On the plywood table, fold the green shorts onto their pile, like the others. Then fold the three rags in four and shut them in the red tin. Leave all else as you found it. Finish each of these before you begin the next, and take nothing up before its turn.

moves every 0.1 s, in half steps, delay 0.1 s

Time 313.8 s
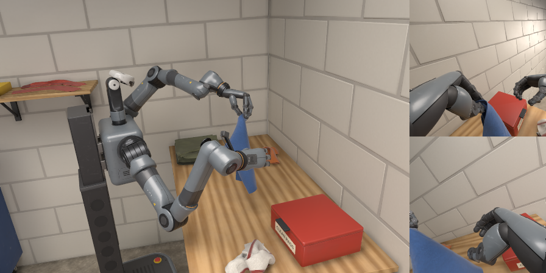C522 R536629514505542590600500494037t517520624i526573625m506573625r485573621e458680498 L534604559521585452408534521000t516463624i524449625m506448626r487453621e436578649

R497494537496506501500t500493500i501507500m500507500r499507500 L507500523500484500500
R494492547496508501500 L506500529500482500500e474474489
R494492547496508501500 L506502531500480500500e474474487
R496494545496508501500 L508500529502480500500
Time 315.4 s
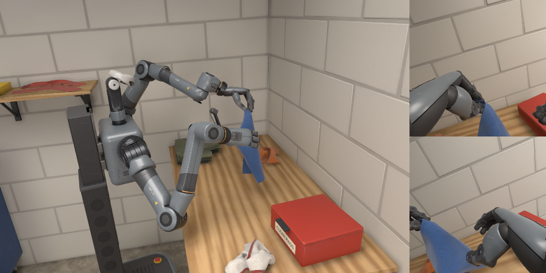C522 R533626550526553581595500469050t517514624i527580625m506580625r484580621e457681499 L542604582543585469411534471000t516463624i524449625m506448626r487453621e424568642

R490500544496512503500 L510500527502480500500
R490500544496512501500 L510500529502480500500
R492502543496510501500 L508502529500482500500
R492502543496510501500 L508502527500482500500
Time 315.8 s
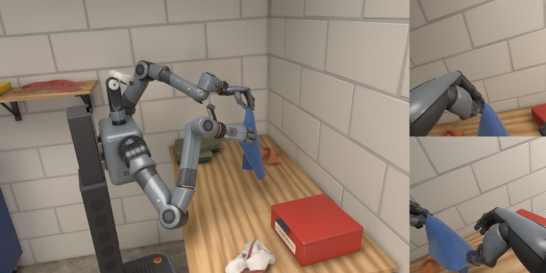C522 R531626559532556576592500461050t517514624i527580625m506580625r484580621e460678498 L544605589547585476416535458000t515463624i524449625m506448626r487453621e424568640

R491502542496510503500e526492517 L507500525500482500500
R494500527e523500523 L506500515500488500500
R497500510500502500500e510504513 L503500506
hold
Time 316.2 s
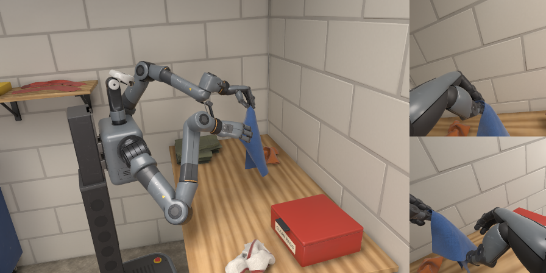C522 R530626566536558573590500456050t517514624i527580625m506580625r484580621e464677501 L546605593549585481421534450000t515463624i524449625m506448626r487453621e425568638

hold
hold
hold
hold
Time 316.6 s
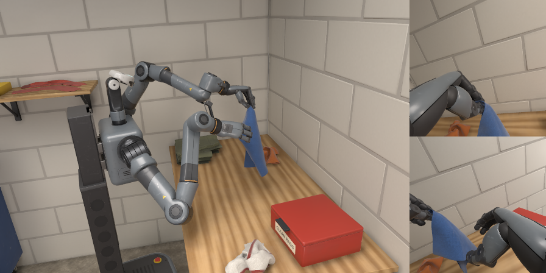C522 R530627566536557573590500456050t517514624i527580625m506580625r484580621e464677501 L546605593549585481420534450000t515463624i524449625m506448626r487453621e425568638

hold
hold
hold
hold
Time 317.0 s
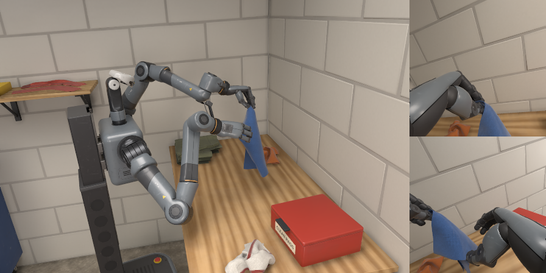C522 R530627566536557573590500456050t517514624i527580625m506580625r484580621e464677501 L546605593549585481420534450000t515463624i524449625m506448626r487453621e425568638

hold
hold
hold
hold
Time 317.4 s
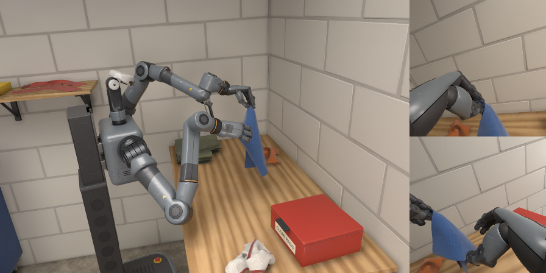C522 R530627566536557573590500456050t517514624i527580625m506580625r484580621e464677501 L546605593549585481420534450000t515463624i524449625m506448626r487453621e425568638

hold
hold
hold
hold
